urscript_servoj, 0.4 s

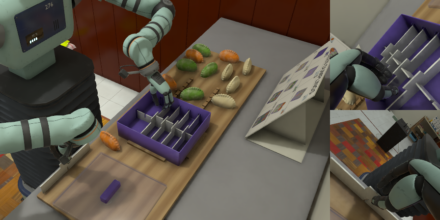R joints 65 61 -69 104 151 -124 -80, 360 -239 76, 0 0 -100, -100 0 0, 15, tips 13 26 105, 18 53 106, 3 53 106. L joints 61 44 -61 116 65 -104 109, 486 86 99, 1 -1 -100, -100 5 -1, 16, tips 13 -26 105, 18 -55 105, 3 -52 106. Torso joints 245. Base. Camera 928 -603 842, -38 62 -68, 85 53 1
servoj([1.1344, 1.0626, -1.2060, 1.8148, 2.6357, -2.1631, -1.4013]) # right
rq_move(209) # right
set_thumb([0.013, 0.026, 0.105]) # right
set_index([0.018, 0.053, 0.106]) # right
set_middle([0.003, 0.053, 0.106]) # right
servoj([1.0717, 0.7622, -1.0590, 2.0222, 1.1340, -1.8176, 1.8949]) # left
rq_move(206) # left
set_thumb([0.013, -0.026, 0.105]) # left
set_index([0.018, -0.055, 0.105]) # left
set_middle([0.003, -0.052, 0.106]) # left
set_torso([0.245])
set_base([0.000, 0.000, 0.0000])

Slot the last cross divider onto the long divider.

servoj([1.1096, 1.0468, -1.2025, 1.8008, 2.6012, -2.1524, -1.4161]) # right
rq_move(255) # right
set_thumb([0.013, 0.034, 0.105]) # right
set_index([0.018, 0.043, 0.106]) # right
set_middle([0.003, 0.042, 0.106]) # right
servoj([1.0081, 0.9785, -0.9543, 1.9682, 1.1564, -1.5474, 1.5621]) # left
rq_move(209) # left
set_index([0.018, -0.053, 0.105]) # left
set_base([0.000, 0.000, -0.0004])
